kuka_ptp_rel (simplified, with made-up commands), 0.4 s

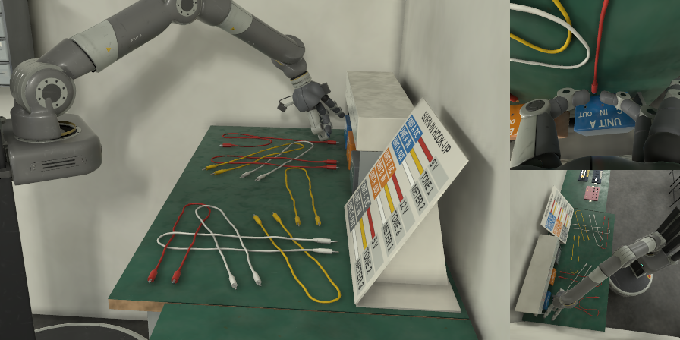R joints -8 58 1 62 -42 50 -32, 869 41 28, 39 -25 -89, 67 73 9, 15, tips 0 -20 158, 30 125 157, 0 18 160, -30 125 157. Torso joints 677. Base. Camera -120 -1391 560, 43 83 -35, 89 -46 0

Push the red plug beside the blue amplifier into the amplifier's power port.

PTP_REL {A1 -0.50, A2 1.65, A3 -0.44, A4 -0.36, A5 0.00, A6 -1.13, A7 1.64}
GRIP(15.3)
